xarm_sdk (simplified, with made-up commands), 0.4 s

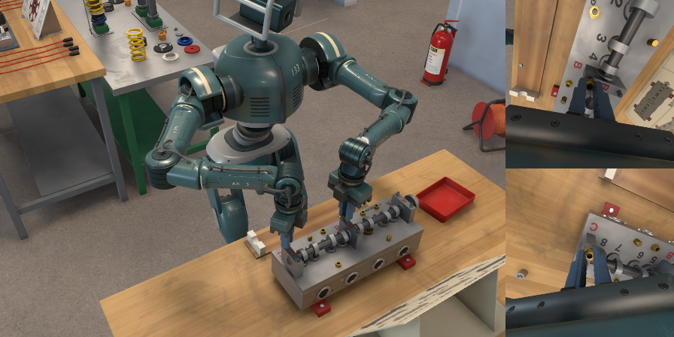R 490 -197 184, 0 0 -100, -56 83 1, 12. L 490 -10 184, 0 0 -100, 99 16 0, 12. Base. Camera 1218 -696 1162, -67 37 -64, 50 87 -2
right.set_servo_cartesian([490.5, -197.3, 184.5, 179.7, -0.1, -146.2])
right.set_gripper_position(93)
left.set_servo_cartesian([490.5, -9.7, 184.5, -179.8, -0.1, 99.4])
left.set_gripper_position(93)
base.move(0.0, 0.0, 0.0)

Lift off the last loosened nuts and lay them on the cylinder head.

right.set_servo_cartesian([487.2, -193.2, 203.4, 179.7, -0.1, -146.3])
right.set_gripper_position(0)
left.set_servo_cartesian([486.7, -4.8, 203.4, -179.8, 0.0, 98.4])
left.set_gripper_position(0)
base.move(0.0, -0.1, 0.0)
